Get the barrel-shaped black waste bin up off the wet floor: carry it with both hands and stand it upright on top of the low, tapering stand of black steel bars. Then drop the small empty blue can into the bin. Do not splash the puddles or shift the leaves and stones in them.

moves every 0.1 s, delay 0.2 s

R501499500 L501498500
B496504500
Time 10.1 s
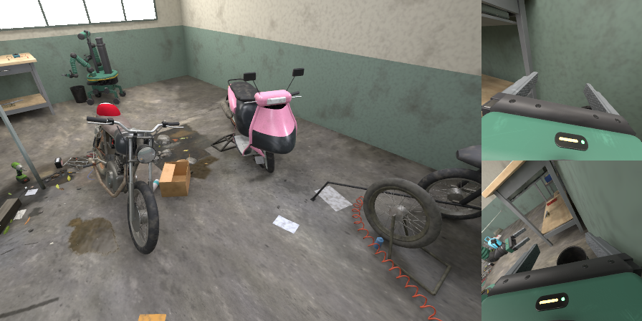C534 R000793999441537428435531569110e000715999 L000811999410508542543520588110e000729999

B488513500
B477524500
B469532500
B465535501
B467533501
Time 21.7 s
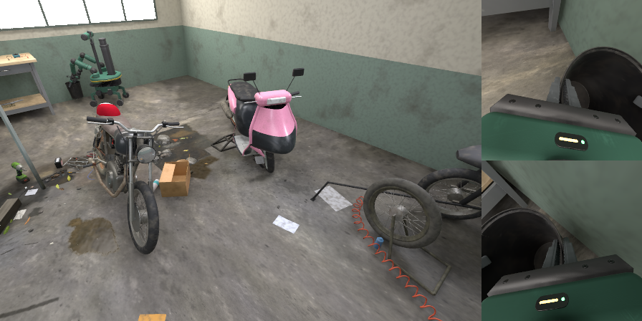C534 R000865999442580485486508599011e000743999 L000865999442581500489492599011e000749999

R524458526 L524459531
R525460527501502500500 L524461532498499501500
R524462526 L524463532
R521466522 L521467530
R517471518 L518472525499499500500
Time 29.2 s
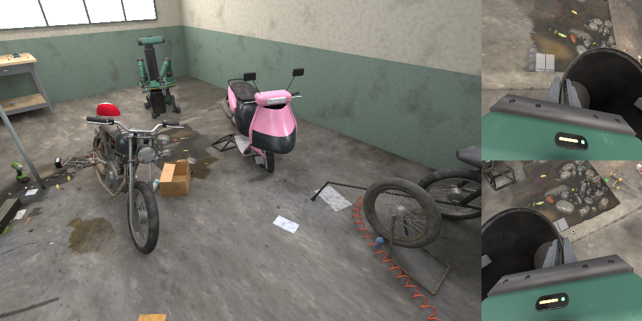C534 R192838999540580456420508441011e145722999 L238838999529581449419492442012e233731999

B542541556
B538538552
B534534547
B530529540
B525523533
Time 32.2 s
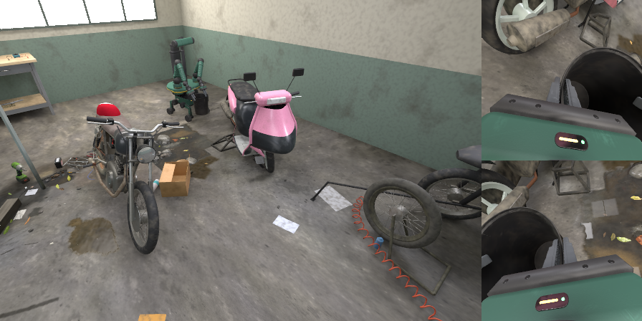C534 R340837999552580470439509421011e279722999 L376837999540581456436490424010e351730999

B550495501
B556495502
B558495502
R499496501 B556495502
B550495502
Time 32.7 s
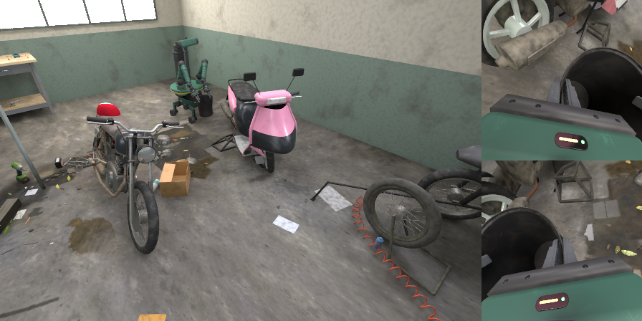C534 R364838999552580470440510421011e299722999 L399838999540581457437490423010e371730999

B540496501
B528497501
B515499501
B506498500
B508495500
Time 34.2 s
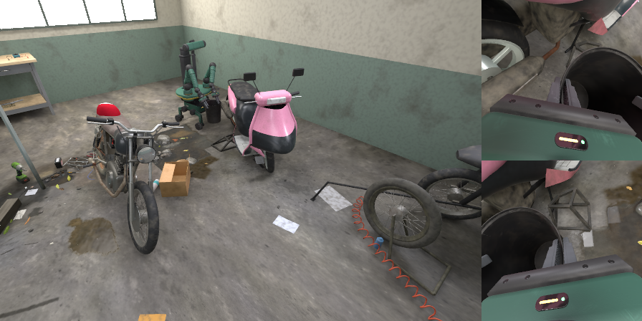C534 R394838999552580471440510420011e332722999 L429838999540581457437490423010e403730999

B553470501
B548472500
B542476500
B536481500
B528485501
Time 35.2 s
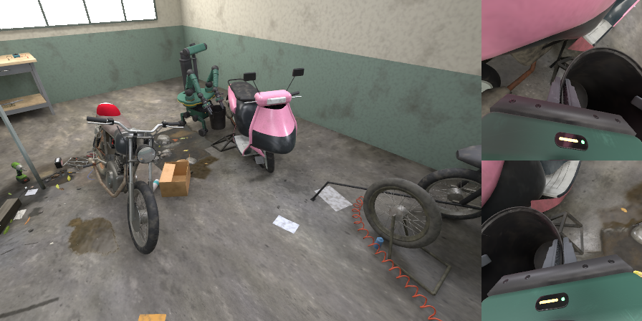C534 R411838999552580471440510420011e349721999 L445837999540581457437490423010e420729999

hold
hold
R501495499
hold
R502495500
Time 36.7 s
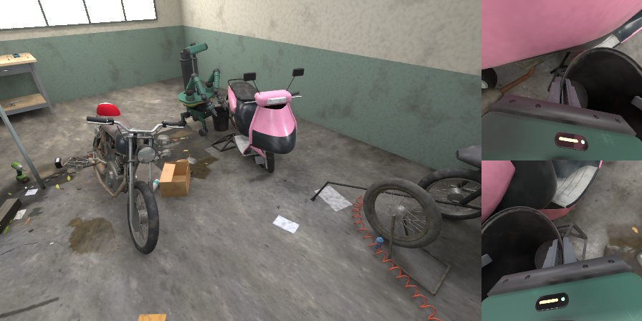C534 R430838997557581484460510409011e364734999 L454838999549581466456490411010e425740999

R535498467498490499500 L515500477500489500500
R536498471497491499500 L518499479501489499500
R534500477497493498500 L520499484500491499500
R526503481497495498500 L514502487500491499500
R519508486498496497500 L510507490500493498500
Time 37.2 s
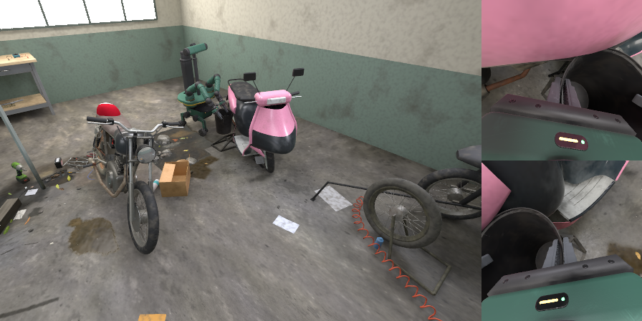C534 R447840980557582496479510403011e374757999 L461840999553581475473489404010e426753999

R517513491498498499500 L511514495501495499500
R513515496 L510517499
R509513499498500500500 L509515502502496499500
R508512501 L508515503
R507511501 L508514504
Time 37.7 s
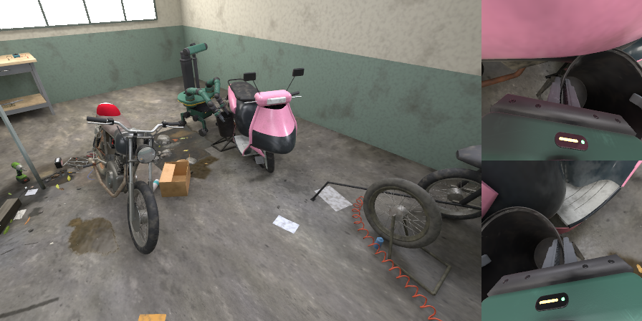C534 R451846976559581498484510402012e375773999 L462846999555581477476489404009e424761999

R507508502 L508511504501497500500
R506506502 L508509504
R506504502
L507502504
hold
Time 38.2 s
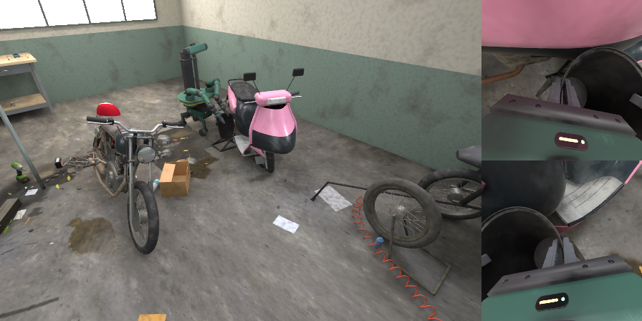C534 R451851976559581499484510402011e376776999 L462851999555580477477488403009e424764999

hold
R502498500 L502500502502497501500
R498499498500501501500 L498499501503497502500
R498500498500501503500 L497500501503497503500
R499501498500502503500 L499501501502497503500
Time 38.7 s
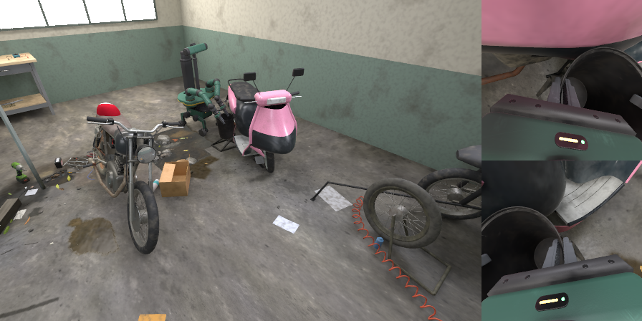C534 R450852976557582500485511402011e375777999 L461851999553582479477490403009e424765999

R501502499499502503500 L500503502502497503500
R501502499499502503500 L500504502502498503500
R501501500 L501503503502498502500
L502500502
hold
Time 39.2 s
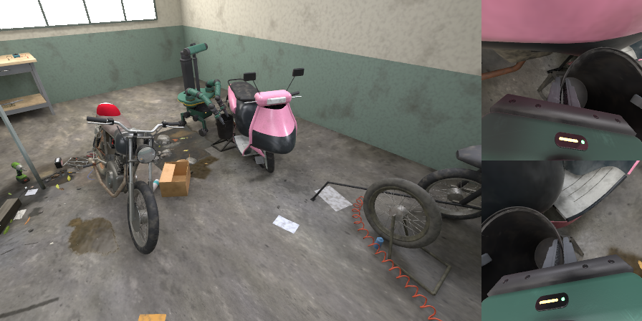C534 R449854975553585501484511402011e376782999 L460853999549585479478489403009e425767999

hold
R503500499499502501500 L502500502
R503502500 L503502502502498501500
R503504500 L503502502
R503501500 L502502502
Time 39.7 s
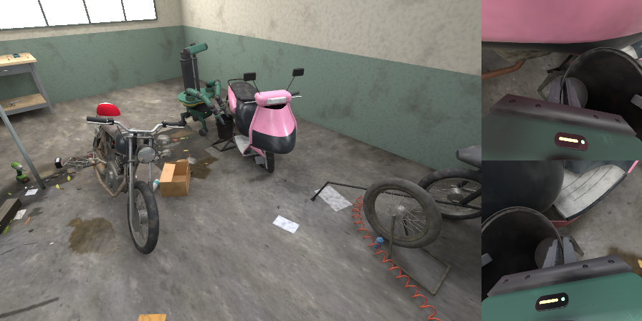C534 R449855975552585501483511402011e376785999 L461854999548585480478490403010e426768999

hold
hold
R502500499499501500529 L501501502501498500530
hold
L501500502502498500500
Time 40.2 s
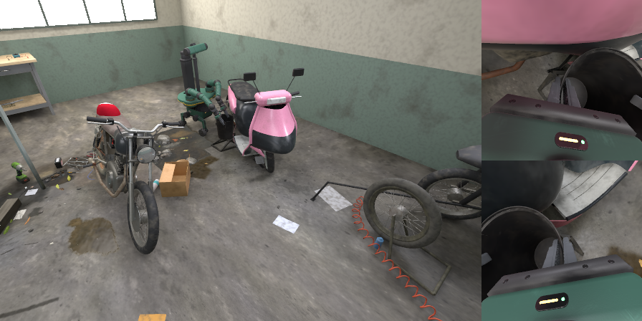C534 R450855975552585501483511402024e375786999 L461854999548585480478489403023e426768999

R502498501
hold
hold
hold
hold
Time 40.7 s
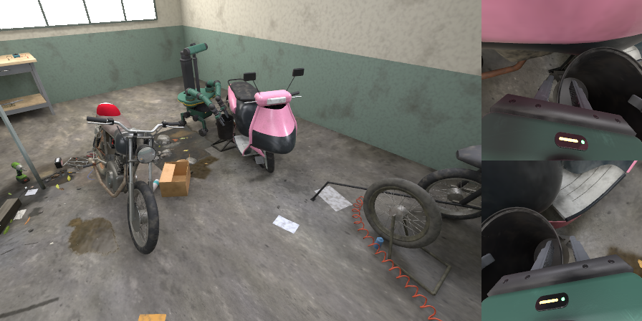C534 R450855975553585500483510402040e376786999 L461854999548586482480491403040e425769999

R500500502
R500501503 L501501502
hold
hold
L501500502
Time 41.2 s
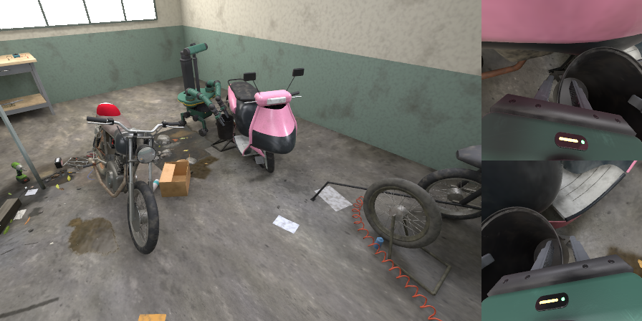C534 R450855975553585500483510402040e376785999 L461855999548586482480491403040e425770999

hold
R499497502500500501503 L501498502
R495485502 L497489502
R491471504500500500500 L493478503500500500504
R486461507500501500500 L490469504
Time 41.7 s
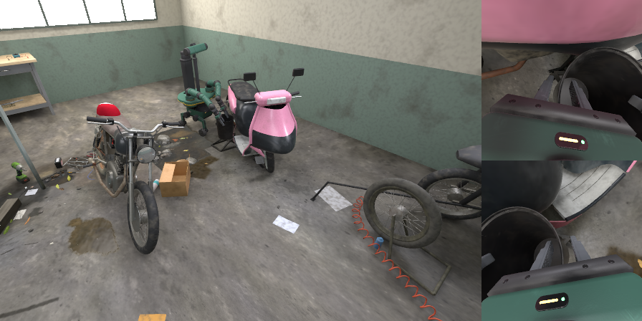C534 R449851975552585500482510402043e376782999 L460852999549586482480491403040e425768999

R483458510500502501504 L490467506500501500503
R479462517500504502500 L489467511500502500500
R476468524499506502503 L488468515501504501503
R474476530499509503500 L489471521502507501500
R472483535499510503503 L490476527503509501503
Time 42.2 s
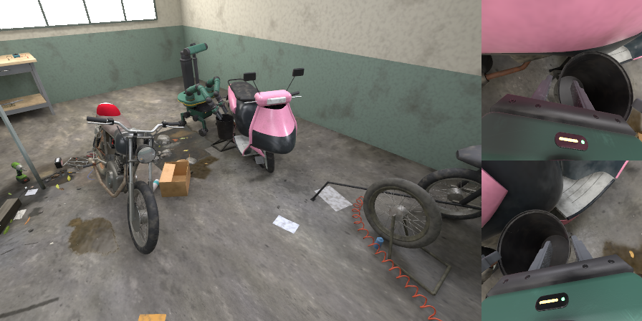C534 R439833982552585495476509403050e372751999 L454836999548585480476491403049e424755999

R471486537499511504500 L491481532503510501500
R472487537499511504500 L491485534503511501503
R472487537499511504500 L491486535503512501500
R472487537499511504505 L491486535503512501503
R472486537499511504500 L492486534503512501500
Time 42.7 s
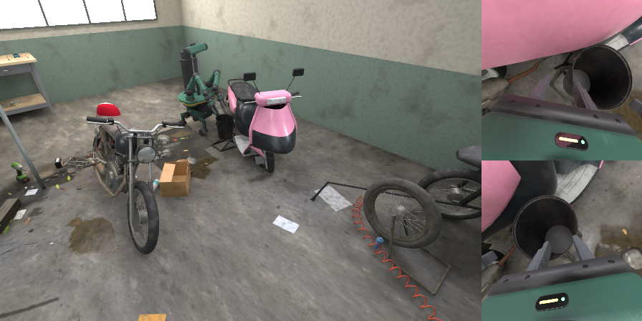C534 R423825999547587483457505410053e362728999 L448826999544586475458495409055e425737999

R473486537499511504500 L493487533503512501500
R475487535499510504500 L493488531503511501500
R479488531500509503500 L494490528503509501500
R488492520501507503500 L497494517
R497496509501503502503 L500498506502502501503
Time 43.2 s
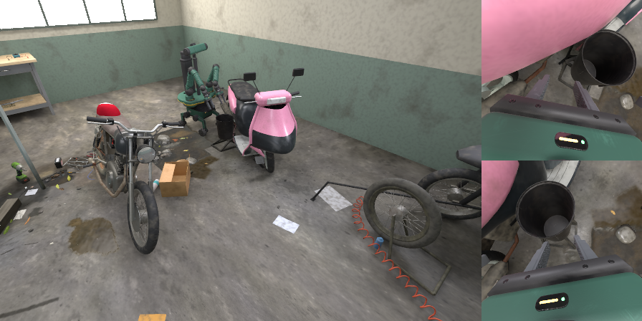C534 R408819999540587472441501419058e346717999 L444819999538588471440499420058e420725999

hold
hold
hold
hold
hold
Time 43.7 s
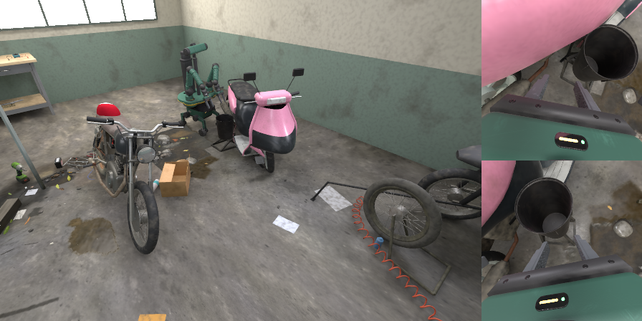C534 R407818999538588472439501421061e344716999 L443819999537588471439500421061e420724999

B495503500
B487507500
R501496504 B478513500
B470518500
L500500501500500500500 B459524496
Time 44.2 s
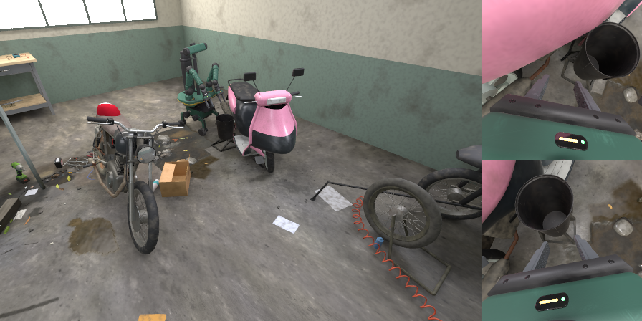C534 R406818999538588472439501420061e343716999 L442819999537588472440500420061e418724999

R493499500500499500500 B450529493
L490495499 B445530496
R496498499500500499500 B445528502
R500502497 B446529503
R500501497 B446530502
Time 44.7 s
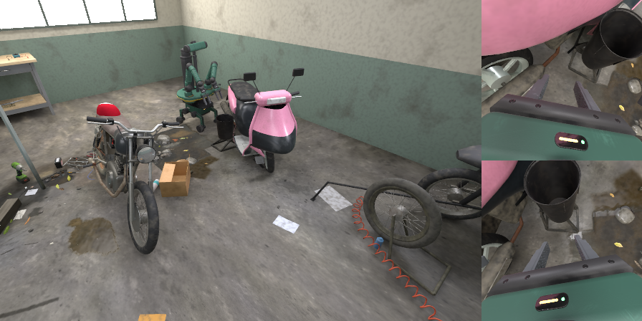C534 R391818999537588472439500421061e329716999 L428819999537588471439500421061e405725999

R499500499 B446530501
B447529500
R500499500 L500499500 B450527500
B454525500
B460522500
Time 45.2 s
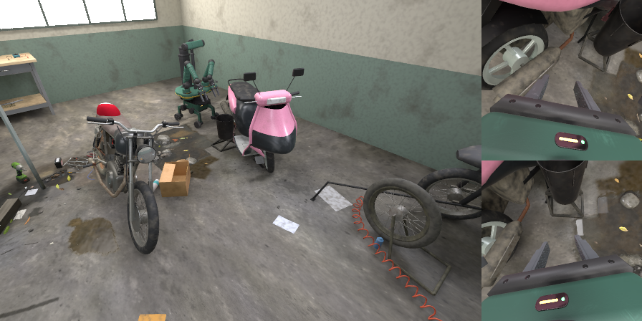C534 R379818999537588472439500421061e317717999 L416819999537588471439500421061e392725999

B467519500
B474515500
B483510500
B492504500
R500500499500501500500 B492502493
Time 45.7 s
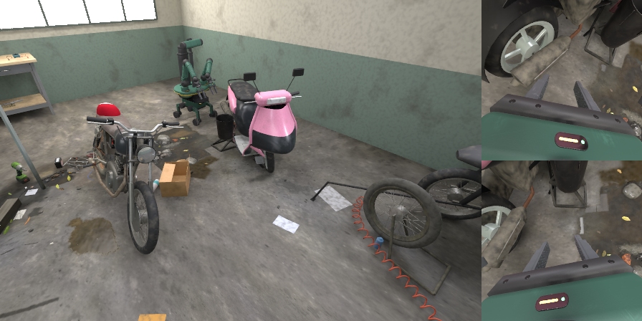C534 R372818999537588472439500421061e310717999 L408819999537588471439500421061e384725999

B481504480
B467508468
B461510462
B466509466
B480505479
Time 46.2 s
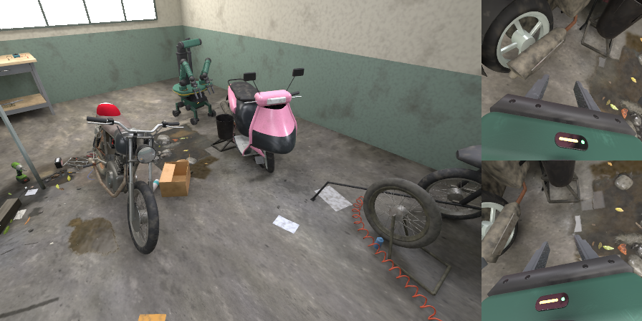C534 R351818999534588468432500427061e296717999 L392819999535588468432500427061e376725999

B494503493
B498508500
B496517500
B492526498
B489534497
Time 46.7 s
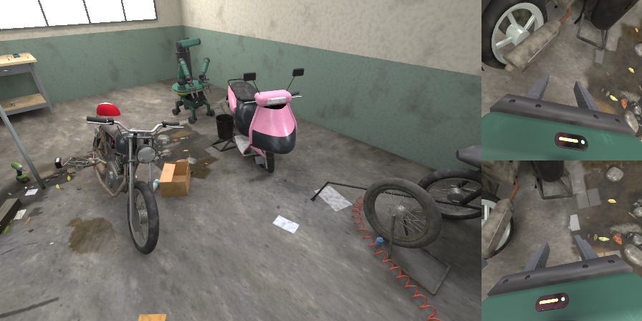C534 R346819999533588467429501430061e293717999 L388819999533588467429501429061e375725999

B486541497
R500497502 B484548497
B482553496
B481558495
B480561495
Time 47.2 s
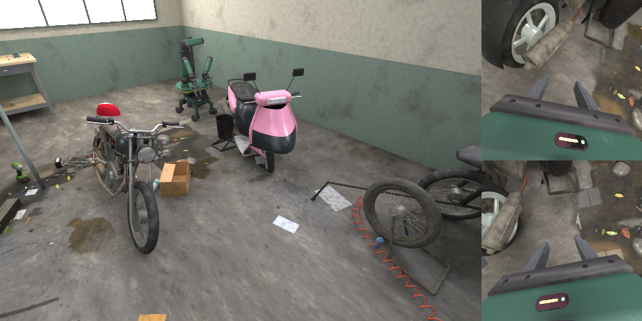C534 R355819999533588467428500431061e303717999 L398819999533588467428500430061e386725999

B479563495
B479564495
B480563495
B480561495
B481558496
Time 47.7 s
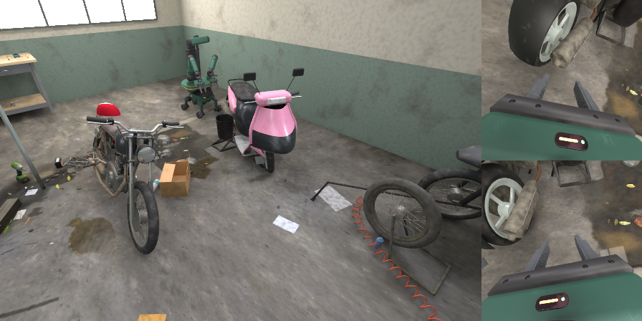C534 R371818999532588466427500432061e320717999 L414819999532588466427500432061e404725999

B482554496
B484549496
B486543497
B489536497
B491528498
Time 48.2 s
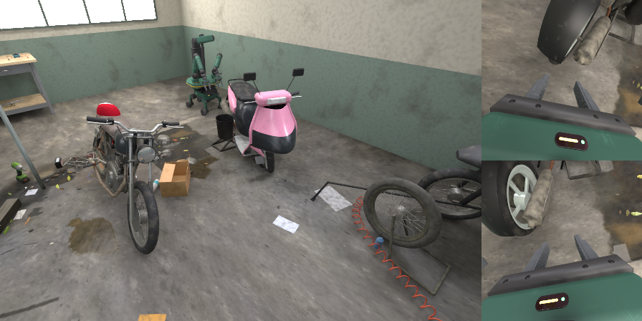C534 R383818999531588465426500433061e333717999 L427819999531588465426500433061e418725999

B494519499
B496510499
B499505499
B502509500
B504519500
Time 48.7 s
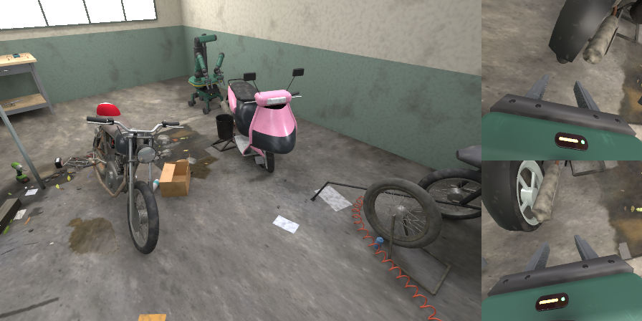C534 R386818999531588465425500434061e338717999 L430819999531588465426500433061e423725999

B505531500
B507541500
B508549500
B509555500
B510559500
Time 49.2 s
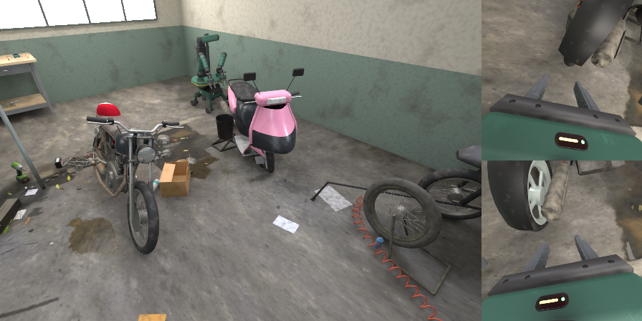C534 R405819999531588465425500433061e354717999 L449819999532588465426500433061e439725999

B511562500
B511563500
B511562500
B510559500
B509554500
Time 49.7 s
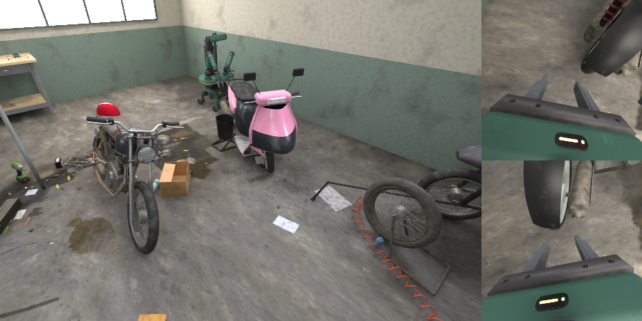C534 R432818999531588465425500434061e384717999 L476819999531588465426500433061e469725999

B508547500
R499499500 B507539500
B505530500
B503519500
B502509500
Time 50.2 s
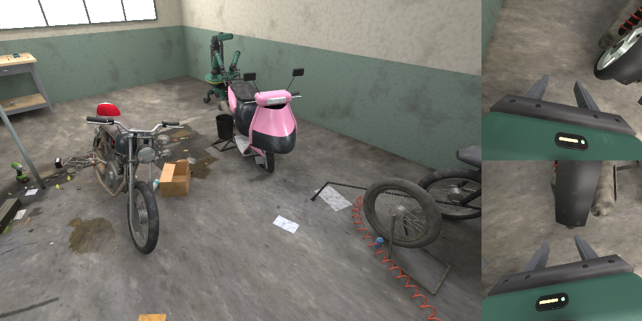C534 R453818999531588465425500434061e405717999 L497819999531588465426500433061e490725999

B505504500
B514508501
B525515501
B535522500
B543527500
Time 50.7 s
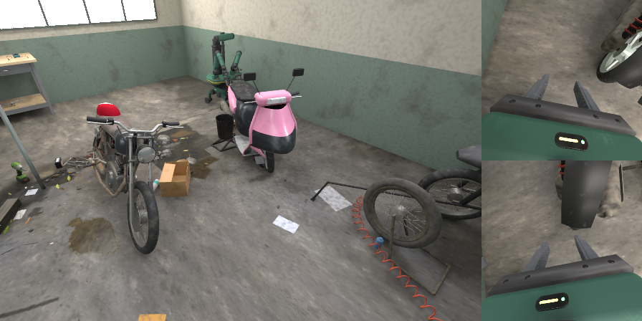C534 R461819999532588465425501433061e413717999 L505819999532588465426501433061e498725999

B548530501
B550532501
B551531501
B548529501
B543526501
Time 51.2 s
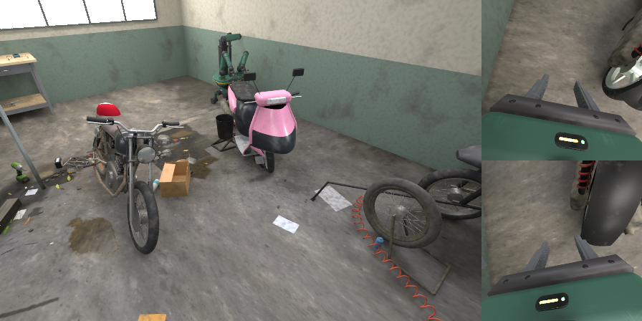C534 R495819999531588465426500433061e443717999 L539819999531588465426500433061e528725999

B535522501
B525516500
B514509500
hold
hold
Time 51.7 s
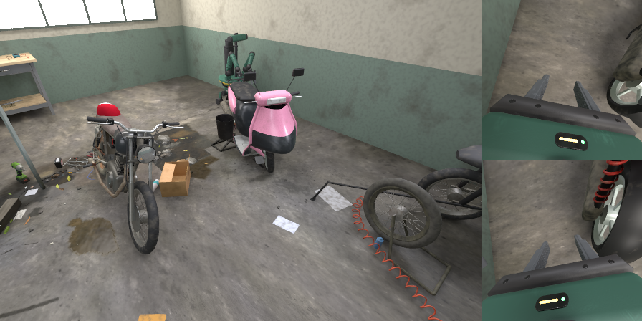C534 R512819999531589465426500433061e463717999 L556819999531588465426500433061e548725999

B500500500
B502501500
B505501500
B509500500
B513500500
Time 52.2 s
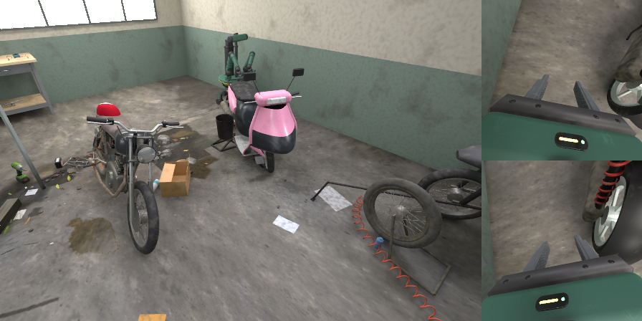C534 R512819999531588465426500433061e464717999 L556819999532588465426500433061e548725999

B516500500
B520500500
B524500500
B528500500
B531500501
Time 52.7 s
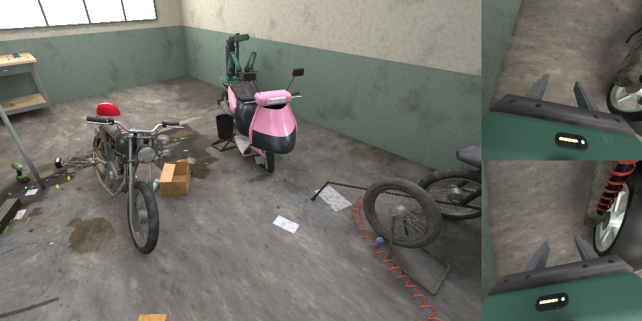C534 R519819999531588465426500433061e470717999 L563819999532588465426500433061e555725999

B535500501
B538500500
B541500500
B545500501
B548500501
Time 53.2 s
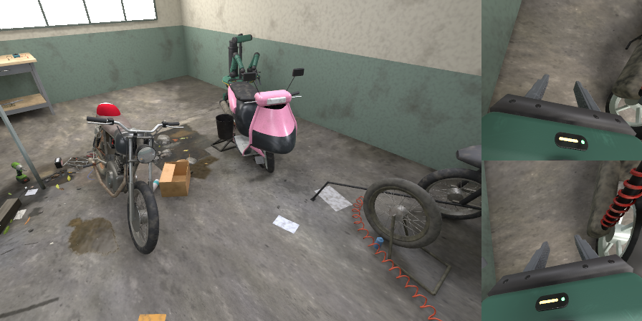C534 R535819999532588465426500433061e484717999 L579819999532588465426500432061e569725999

B550500500
B553500500
B556500501
B559501501
B561501500
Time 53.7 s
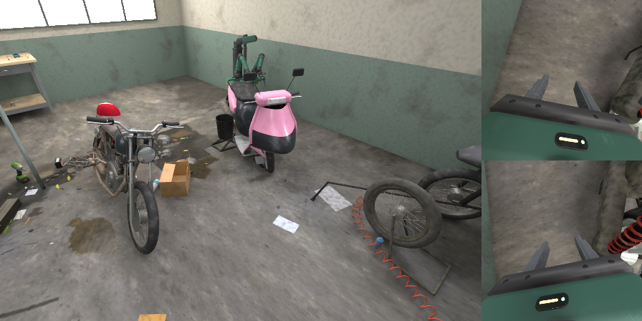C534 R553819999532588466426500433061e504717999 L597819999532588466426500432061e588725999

B563500500
B565500501
B566500501
B568500501
B569500501
